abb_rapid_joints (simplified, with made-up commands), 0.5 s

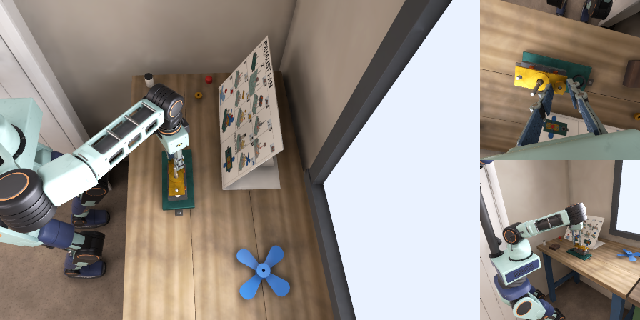R joints 57 74 87 107 104 -83 -159, 504 -31 111, 0 -1 -100, -47 88 0, 34. Torso joints 355. Base. Camera 568 -545 1058, 12 46 -88, 99 -11 8
MoveAbsJ [56.5,74.2,87.1,106.8,104.1,-83.0,-159.3], v10, fine, tool0;
g_MoveTo 33.7;
Set_torso [355.1];
Set_base [0.0,0.0,0.0];

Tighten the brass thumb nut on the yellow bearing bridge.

MoveAbsJ [56.8,74.2,87.1,106.9,104.3,-82.6,-157.7], v10, fine, tool0;
g_MoveTo 23.7;
Set_base [0.0,-0.2,0.0];
